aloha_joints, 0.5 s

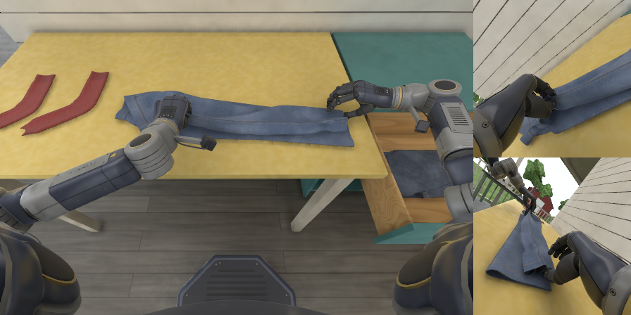R joints 53 64 -66 40 130 -91 -96, 560 -296 837, 16 59 -79, 20 76 61, 30, tips 15 24 124, 21 69 125, 4 70 125, -12 70 121, -28 72 109. L joints 56 58 -101 121 -6 -71 73, 516 140 858, 50 0 -87, -87 1 -50, 0, tips 15 -49 120, 23 -60 126, 4 -56 125, -13 -51 122, -28 -53 109. Torso joints 467. Base. Head 0 58. Camera 102 -1 1314, 53 0 -85, 0 -100 0
[0.982, 1.013, -1.771, 2.114, -0.099, -1.236, 1.269, 0.00, 0.015, -0.049, 0.120, 0.023, -0.060, 0.126, 0.004, -0.056, 0.125, -0.013, -0.051, 0.122, -0.028, -0.053, 0.109, 0.932, 1.124, -1.152, 0.700, 2.277, -1.582, -1.674, 0.31, 0.015, 0.024, 0.124, 0.021, 0.069, 0.125, 0.004, 0.070, 0.125, -0.012, 0.070, 0.121, -0.028, 0.072, 0.109, 0.467, 0.000, 0.000, 0.000, 0.000, 1.012]

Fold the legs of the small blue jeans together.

[0.982, 1.013, -1.771, 2.115, -0.100, -1.236, 1.269, 0.00, 0.021, -0.079, 0.101, 0.019, -0.033, 0.114, 0.005, -0.045, 0.119, -0.013, -0.051, 0.122, -0.028, -0.053, 0.109, 0.933, 1.123, -1.151, 0.694, 2.275, -1.587, -1.679, 0.19, 0.015, 0.030, 0.124, 0.021, 0.063, 0.126, 0.004, 0.065, 0.125, -0.012, 0.062, 0.122, -0.028, 0.064, 0.109, 0.467, 0.000, 0.000, 0.000, -0.002, 1.011]
